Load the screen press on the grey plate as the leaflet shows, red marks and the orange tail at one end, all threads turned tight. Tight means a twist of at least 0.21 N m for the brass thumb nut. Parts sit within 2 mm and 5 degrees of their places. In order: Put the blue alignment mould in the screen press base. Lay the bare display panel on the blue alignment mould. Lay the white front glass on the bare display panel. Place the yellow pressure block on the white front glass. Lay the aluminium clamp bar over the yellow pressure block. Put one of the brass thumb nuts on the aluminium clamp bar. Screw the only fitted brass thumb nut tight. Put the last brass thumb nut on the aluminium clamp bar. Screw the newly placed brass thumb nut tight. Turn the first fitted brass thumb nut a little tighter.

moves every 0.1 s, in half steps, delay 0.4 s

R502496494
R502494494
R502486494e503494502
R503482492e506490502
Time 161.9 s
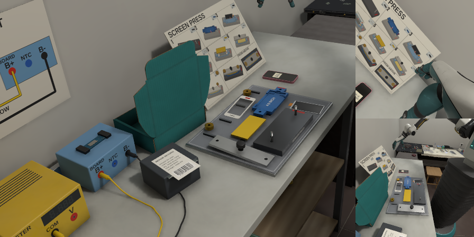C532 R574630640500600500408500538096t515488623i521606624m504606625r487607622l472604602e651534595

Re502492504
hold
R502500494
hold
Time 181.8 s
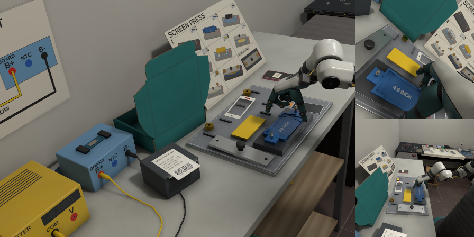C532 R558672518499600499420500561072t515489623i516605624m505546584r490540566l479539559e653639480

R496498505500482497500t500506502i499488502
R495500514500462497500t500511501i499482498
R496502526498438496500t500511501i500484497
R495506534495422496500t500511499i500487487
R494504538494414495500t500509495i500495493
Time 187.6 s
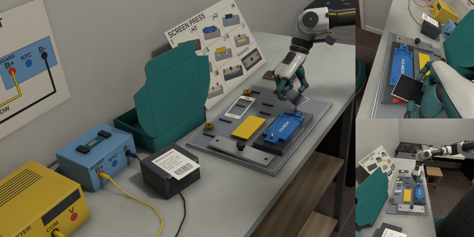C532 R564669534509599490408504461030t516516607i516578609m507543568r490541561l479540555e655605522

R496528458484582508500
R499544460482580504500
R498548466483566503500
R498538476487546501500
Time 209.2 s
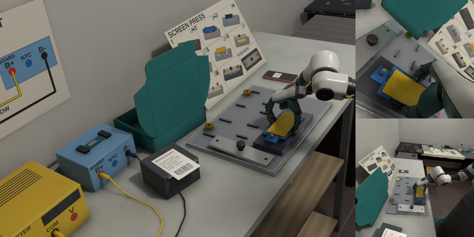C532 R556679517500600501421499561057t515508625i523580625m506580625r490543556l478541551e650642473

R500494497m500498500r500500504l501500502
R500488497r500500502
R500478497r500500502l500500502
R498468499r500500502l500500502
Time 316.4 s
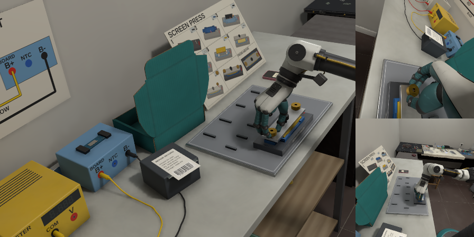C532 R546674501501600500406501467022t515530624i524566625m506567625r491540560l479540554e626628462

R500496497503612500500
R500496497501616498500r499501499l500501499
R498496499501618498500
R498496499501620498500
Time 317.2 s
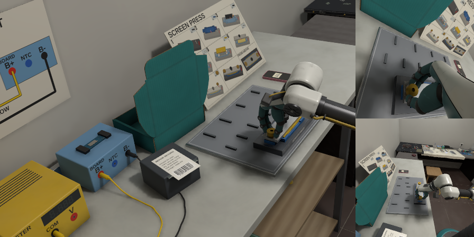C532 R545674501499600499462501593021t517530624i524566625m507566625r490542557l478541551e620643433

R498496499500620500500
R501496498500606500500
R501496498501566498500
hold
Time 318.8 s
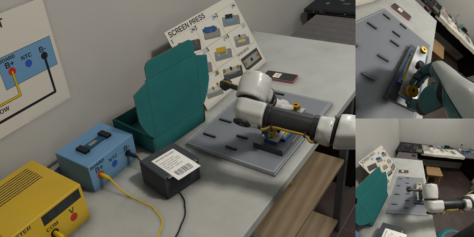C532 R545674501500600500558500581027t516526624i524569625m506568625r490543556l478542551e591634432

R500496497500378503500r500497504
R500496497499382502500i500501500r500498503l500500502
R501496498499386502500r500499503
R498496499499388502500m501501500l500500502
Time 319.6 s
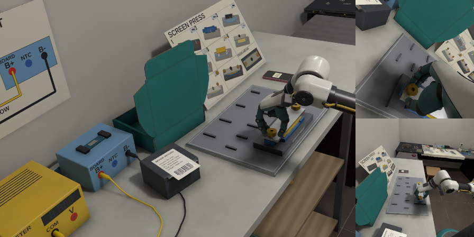C532 R546674501501600501417501555030t515525624i524570625m506569625r490539564l478539557e628641440

R498496499497388500500l501500501
R498496499497386500500
R497494498497386500500
R497494498497388500500
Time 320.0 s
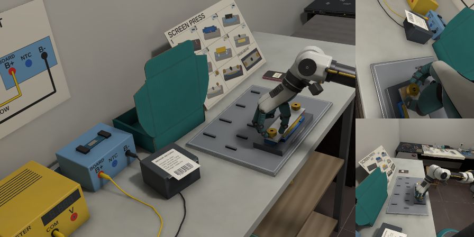C532 R546675501501600501401501484031t515525624i524570625m507570625r490540565l478539559e633632457

R498494496498422499500m500499500
R499492494498466499500
hold
hold
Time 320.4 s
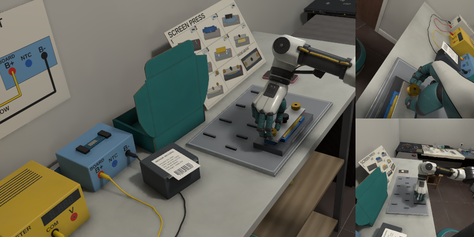C532 R546675502500600501440501420031t515525624i524570625m507571625r490540566l479539560e615625465

hold
Rt500510500i500490500m500490500
Rt500503500i500499500m500498500
Rt499502500i500498500m500499500
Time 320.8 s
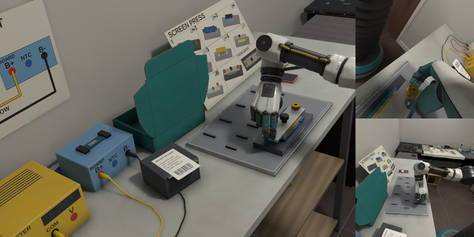C532 R545674501500600500461500408030t515525624i524570625m507570625r490540566l479539560e603621465

Rt500503499i500499500m499497499
Rt500509498i499494499m499493498r500500498l500500498
Rt501514496i499492498m499491497r500500497
R501498498500520500500t501515496l501500497
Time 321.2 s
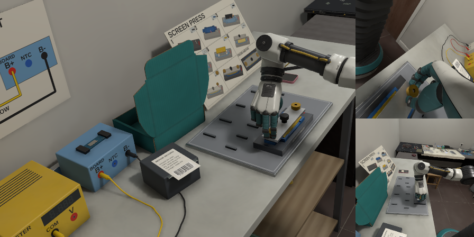C532 R545674501500600500461500408024t516528625i524566625m507567626r490540566l479539560e603621465

R501498498500562500500m500492497r500500497l501500497
R504496498500598500500t500514496r500500497
R504496498500612500500i499493498r500500497l500500498
R502496497500612500500t500513496r500500497l500500498
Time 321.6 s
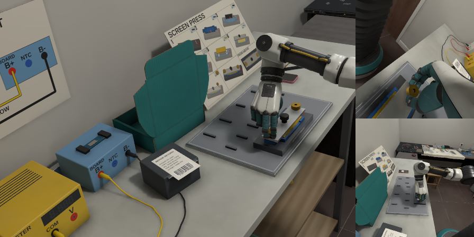C532 R545674501500600500460500408021t516529624i524565625m506565625r490540564l479539558e603621465

R502496497502610501500
R501496496502610501500r500501497l500501498
R500496497502612501500
R501496498502612501500
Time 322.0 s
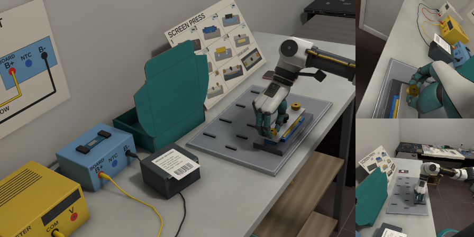C532 R546674501501600500410501457020t515530624i524565625m506566626r490540560l479539555e625628462

R501496498502612501500m500490496r499501499l500501498
R501496498503612500500
R501496498501614498500
R501496498501618498500r500501499l500501499
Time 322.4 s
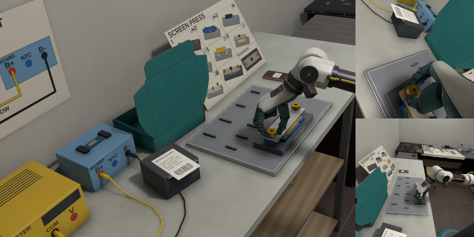C532 R545675501501600499405501530020t515530624i524565625m506566626r490541558l479540553e633636450

R501496498501622498500
R501496498502620497500
R501496498502622497500
R501496498501624498500
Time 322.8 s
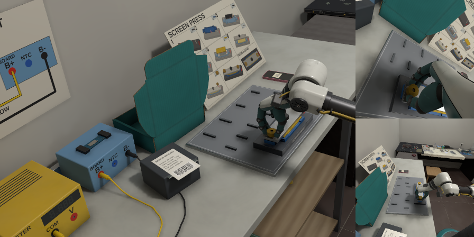C532 R545675501500600499455501589020t516530624i524565625m507566625r490541557l478541551e620643433

R501496498501622498500
R501496498500624500500
R501494498501602498500
R502494497501558498500
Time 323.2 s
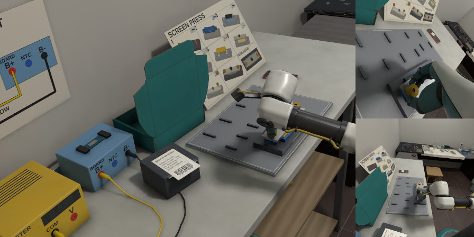C532 R545675501500600500525500597020t516530624i524565625m507566625r490542556l478542551e604641428

hold
hold
hold
Rt501508498i499497499m499495498r500501500
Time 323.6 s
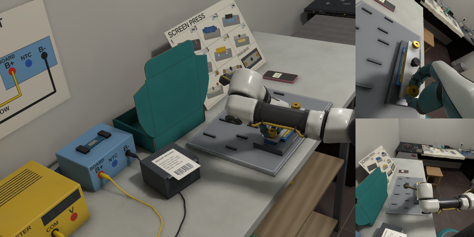C532 R545675501500600500584499554020t515529624i524564625m507565625r490542556l478542551e586631435

Rt500501500i500499500m500499500r500501500
Rt500498500i500502500m500502500r500499500
R502496497t499496500i500504500m500504500r500499500
Rm500504500
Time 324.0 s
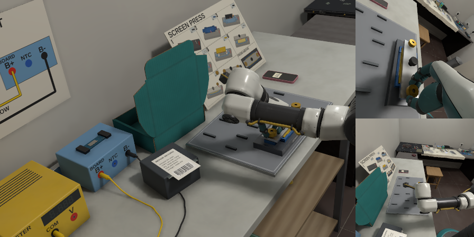C532 R545675501501600501586499551021t515529624i524564625m507565625r490542556l478542551e585629436

hold
Rt500499500i500501500r500500501l500499501
Ri500501500r500498503l501497503
R500496497499478502500r500499506l500499504
R500496497499436502500i500501500r500499504l501498504
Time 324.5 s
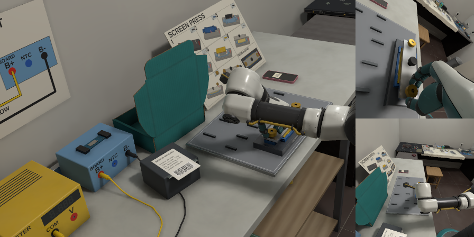C532 R545674501501600500586499551028t515525624i524567625m507569625r490542556l478542550e585629436

R504498495500398500500r500500503l501499505
R504496495501380498500m499500500r500500502
R505496496502378501500r500500502l500501503
R503496500502378501500r500500502l500500502
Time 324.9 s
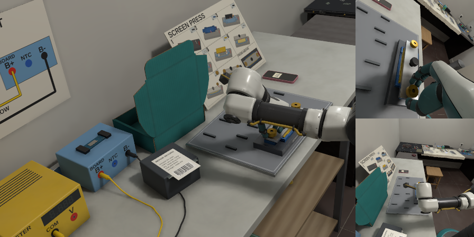C532 R545675501500600500581500559030t515524624i524569625m507570625r490540560l478540554e585630436

R503496500502376501500r500500502
R501494498502376501500r500500502
R501496498502378501500r500500502
R501496498499384502500
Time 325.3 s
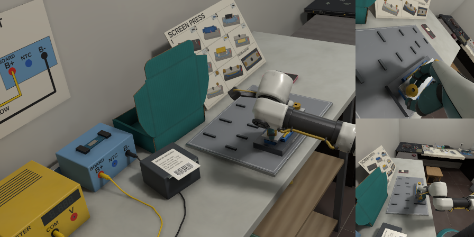C532 R545675501500600499515501599030t515524624i524569625m506570625r490540563l479539558e602640428

R501496498499388502500
R498496499499388502500
R498496499499390502500
R500496500499390502500
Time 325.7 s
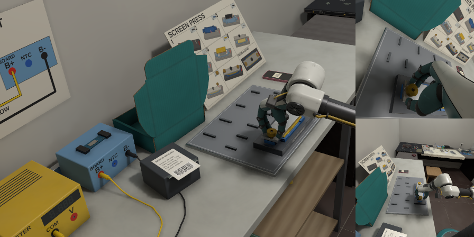C532 R546675501501600500437500577030t515524624i524569625m506570625r490540566l479539559e622642434

R500496500497394500500
R498494499499420502500
R498492499498460503500
hold
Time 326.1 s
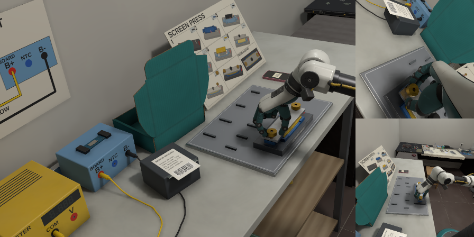C532 R546675501501600501401501513031t515524624i524570625m506570625r490540566l479539559e633635451

hold
hold
Rt500508500i500493500m500491500
R500498497t501505499i499499500m500498499
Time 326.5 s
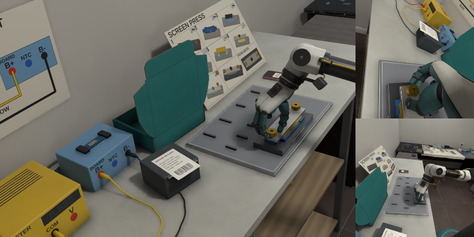C532 R545675501500600500405500469031t515524624i524570625m506570625r490540566l479539559e630629461

Rt501514496i499495498m500493497r500501498l500501498
Rt502522492i498491497m500490495r500500497l501500497
R501496498501510498500t503527489i498487496m500486494l501500497
R500496497501538498500t503525490r500500497l501501497
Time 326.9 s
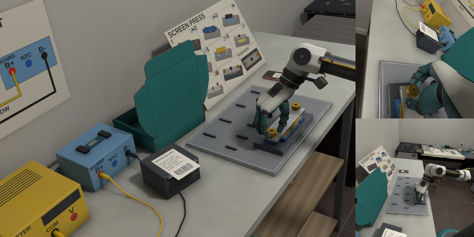C532 R546674501499600500405499469025t515528624i524567625m506568626r490540566l479539559e630629461

R501496496501566498500t502521492m500486495r500500497l501500497
R501496496500580500500t502517494i499490497m499488496r500500497l500500498
R500496497500574500500r500500497l500500498
R500496497502546501500t504521493i498489497m499486495l500501498
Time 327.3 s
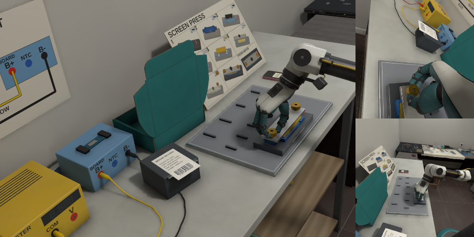C532 R546675501500600500404500473020t515532623i524566624m506567625r490540563l479539556e630629461

Rt504523492i497488497r500501497
Rt505526490i497487496m500485494l500501498
hold
R500496500500502500500t506526489r499501499l500501499
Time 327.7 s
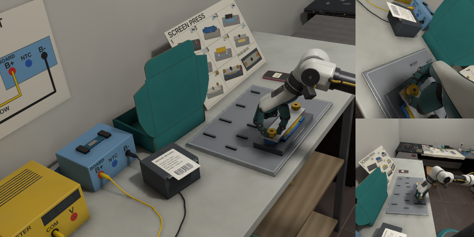C532 R546675501500600499402501522019t514532623i525565624m505567625r491540560l479540553e634634453

R501496498500520500500
R501496498500544500500
R500496497500546500500i497486495r500501499l500501500
hold
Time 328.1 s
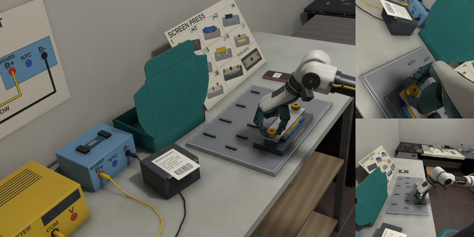C532 R546675501500600500403500525019t514532623i524565625m505566625r490541557l479541551e634636451

R501496498501508498500
hold
hold
R501496498500526500500
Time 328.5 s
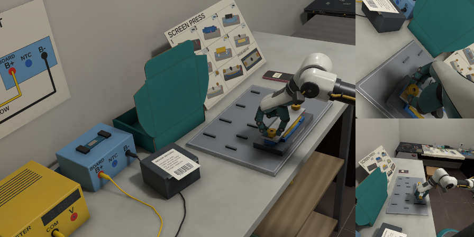C532 R545675500500600500412500547019t514532623i524565625m505566625r490542556l478542551e632639445

R501496498500550500500
R500496497501542498500
R501496498501520498500
hold
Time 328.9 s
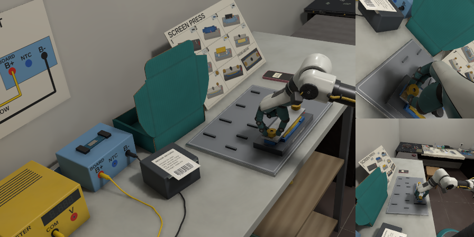C532 R545675500500600500413500549019t514532623i524566625m505566625r490542556l478542551e632639445

hold
R503496500500528500500
R501496498500550500500
R501496498501544498500
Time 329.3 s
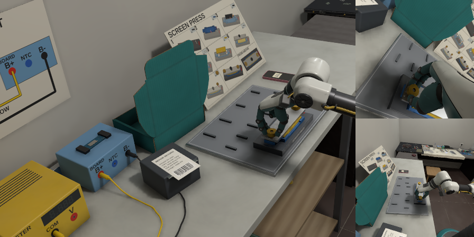C532 R545675500500600500426500567019t513532623i524565624m505566625r490542556l478542551e628641439

hold
hold
Rt509526489r500501499
hold
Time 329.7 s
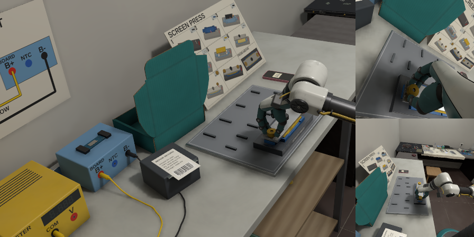C532 R545675500500600500443500582019t512532623i524565624m505566625r490542556l478542551e623642434

R503496500500508500500
R501496498500522500500
R501496498500526500500
hold
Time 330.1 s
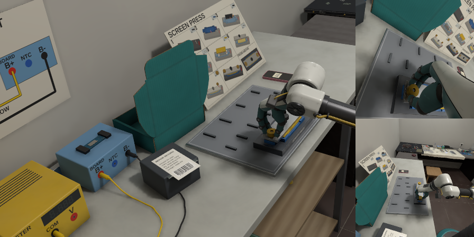C532 R545675500500600500444500583019t512532623i524566624m506566625r490543556l478542551e622643434

Rt510527489i497485495m500487495
hold
hold
R501496498500514500500
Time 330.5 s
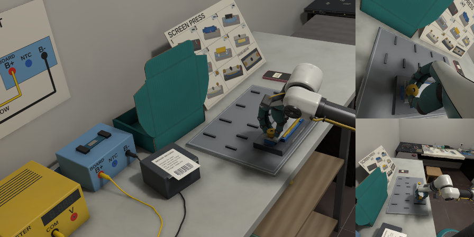C532 R545675500500600500454500589019t512532623i524566624m506565625r490543556l478542551e620643432

R500496497500526500500
R500496497501524498500
hold
hold
Rt512527489
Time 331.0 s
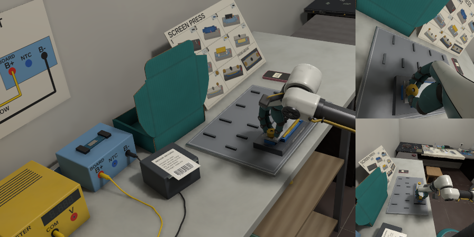C532 R545675500500600500462500592019t512532623i524566624m506565625r490543556l478542551e618643431

hold
R501496498500508500500
R500496497500522500500
R500496497500526500500
Rt513527488
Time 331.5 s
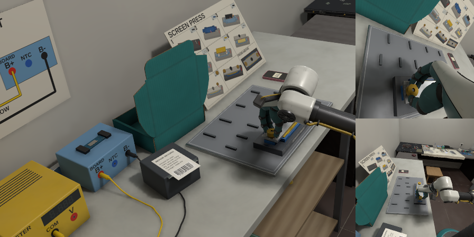C532 R545675500500600500466500594019t512532623i524566624m506565625r490543556l478542551e616643430

hold
hold
R500496497500522500500
R500496497500538500500
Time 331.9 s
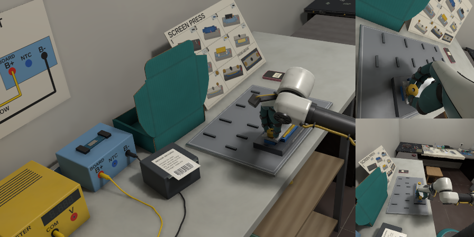C532 R545675500500600500477500597019t512532623i524566624m506565625r490543556l478542551e614643429

R498496499500532500500
hold
Rt514528488
hold
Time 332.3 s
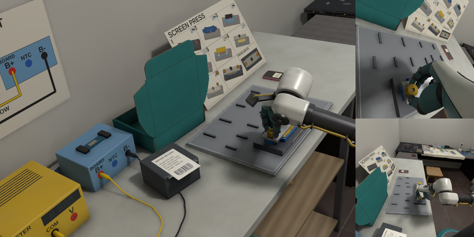C532 R545675500500600500485500599019t512532623i524566624m506565625r490543556l478542551e613643428

hold
R500496497500516500500
R498496499500528500500t515528488
R498496499500524500500
hold
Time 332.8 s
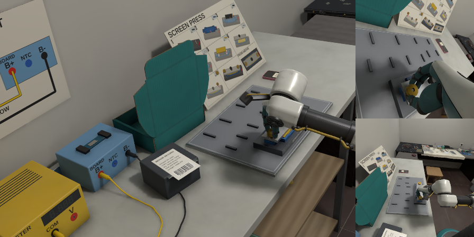C532 R545675500500600500494500600019t512532623i524565624m506565625r490543556l478542551e609642428

R498496499500504500500
Rt516528487i497485495
hold
Rt509515496i499492498m499494498
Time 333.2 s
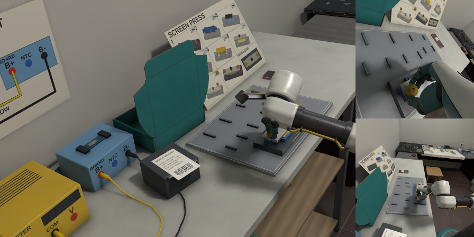C532 R545675500500600500506500600019t512532623i524565624m506565625r490543556l478542551e607641427

Rt499500500i501500500m500499500
Rt500498500i500502500m500502500
Rt501496500i499504500m500504500
hold
Ri500502500m500502500
R501498498500482500500i500498500
